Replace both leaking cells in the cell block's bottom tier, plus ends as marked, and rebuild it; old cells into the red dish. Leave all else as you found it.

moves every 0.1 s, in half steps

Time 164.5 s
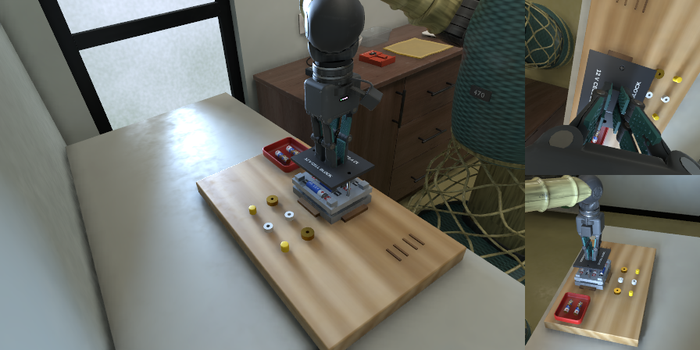C537 R523592384500600500415500447013e530514502

R500502500
hold
hold
R500516500
R500536500
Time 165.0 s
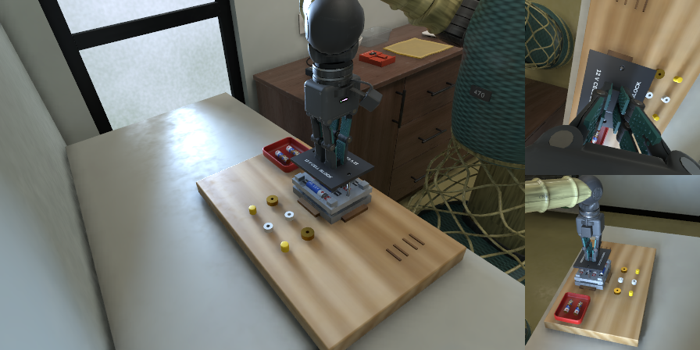C537 R523593384500600500415500447013e530514502

R500544500e488522497
R501536498
R500520500
hold
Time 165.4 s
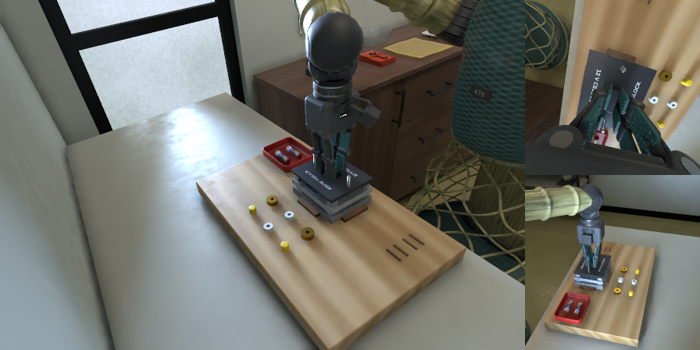C537 R523599384499600500415499447013e528517501

hold
R498508499
R498502499
R501502498
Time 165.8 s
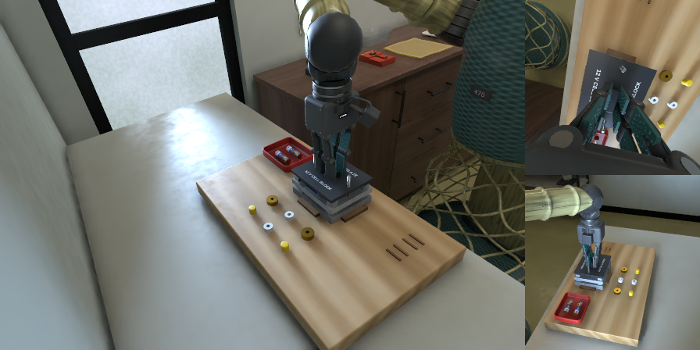C537 R523599384500600500415500448013e528517501

hold
R503502499
R504502502
R501502503
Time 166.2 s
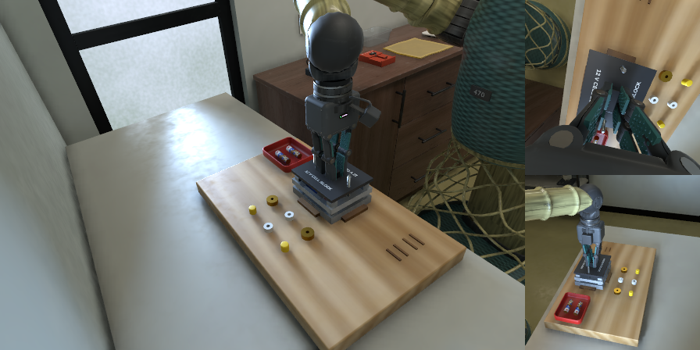C537 R523600384500600500415500447013e528517501

R497500501
hold
R499500497
hold
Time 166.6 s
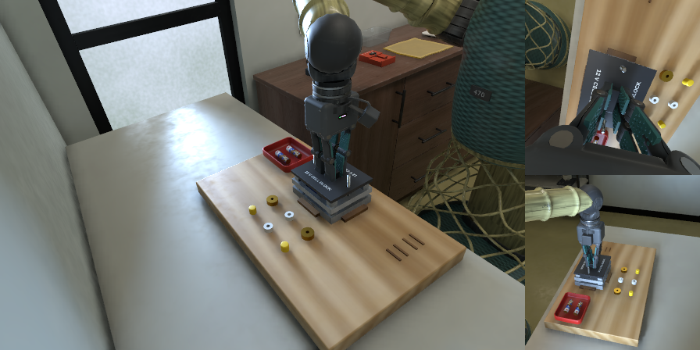C537 R523600384500600500415500448013e528517501

R501502498
hold
hold
hold
R500500500500500500521
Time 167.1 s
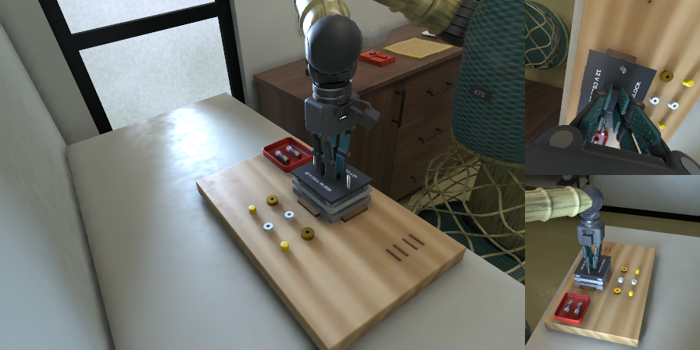C537 R523600384500600500415500448013e528517501

hold
hold
hold
hold
hold
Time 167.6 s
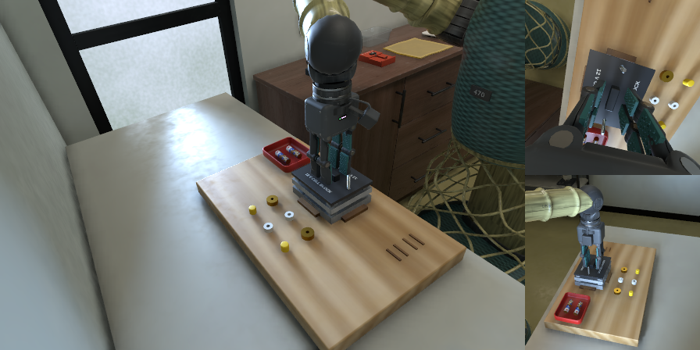C537 R523600384500600500415500448035e528517501

R495474496
R487450488e508488497
R468446472e507496479
R447462455e505508457
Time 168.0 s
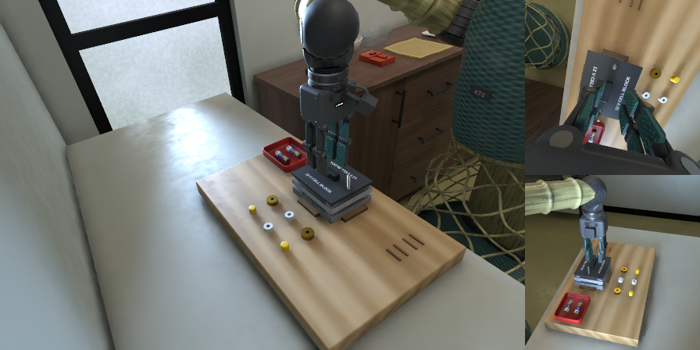C537 R520592381500600500415500448035e529516499

R431486441e502522442
R431512441e498534436
R445542454e494540446
R462562467e492542462
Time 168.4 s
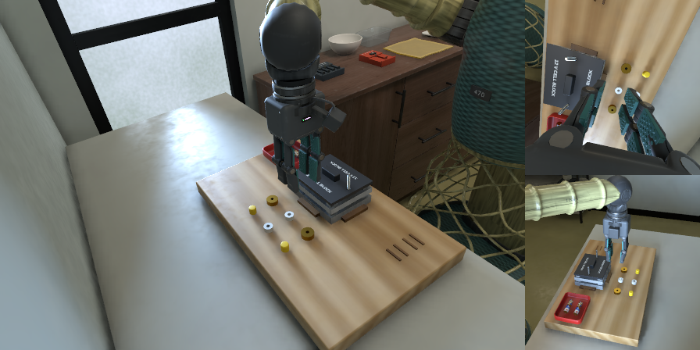C537 R506594369501600500415501447035e529522487

R479562483
R494550493
R500526500
hold
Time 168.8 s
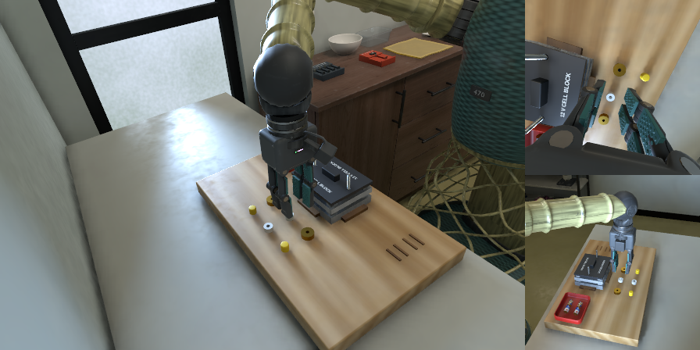C537 R503604367500600500415500448035e528527483

hold
hold
R500526500500500500493
R500550500e490526498
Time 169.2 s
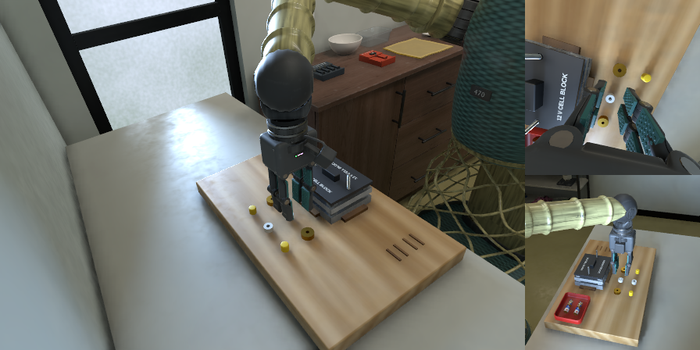C537 R503608367500600500415500448027e527528483

R498552499
R498536499
R502516501
hold
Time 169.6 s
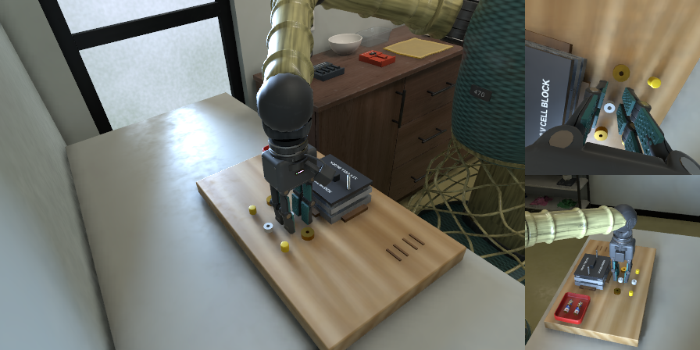C537 R503614367500600500415500447028e526532483

hold
R500500500500500500484
hold
hold
hold
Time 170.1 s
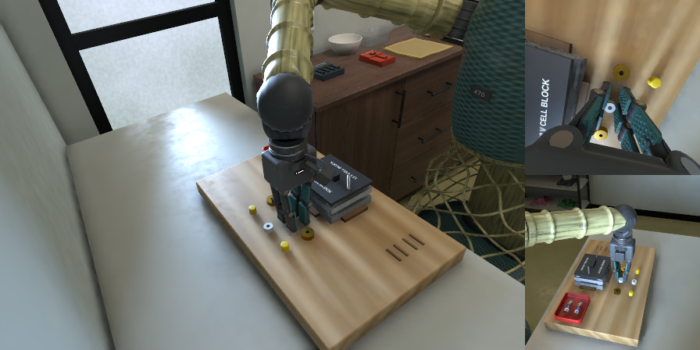C537 R503614367500600500415500447017e526532483

hold
hold
R500468500
R502434501e510472508
R503406503e513462512
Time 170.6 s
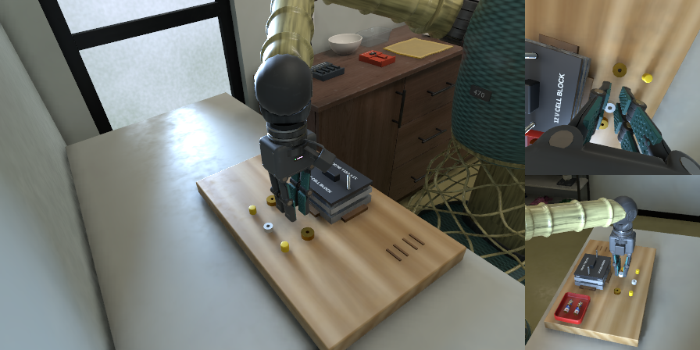C537 R503605367500600500415500448017e527529484

R507402509e515456515
R524414527e512452535
R544434551e507452557
R556460568e504456575
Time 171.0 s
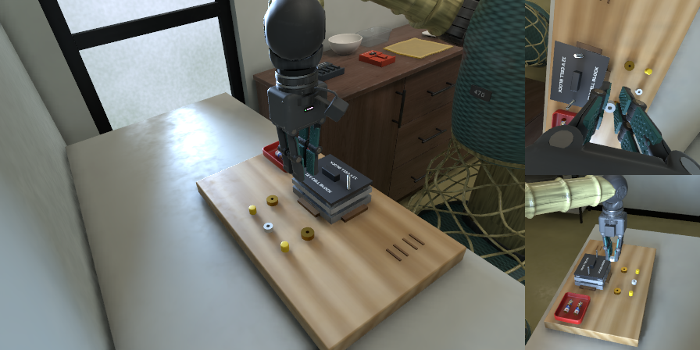C537 R509588375499600500415499448017e529519491

R560486574e500468578
R550500562e499480565
R538502544e499488545
R522502524
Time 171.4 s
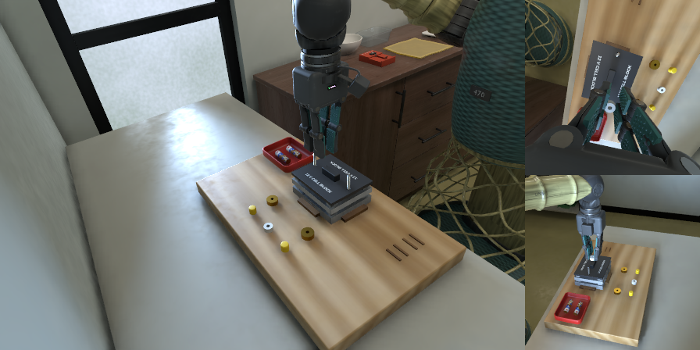C537 R519587387499600500415499447017e530513505

R508502508
hold
hold
R497512514
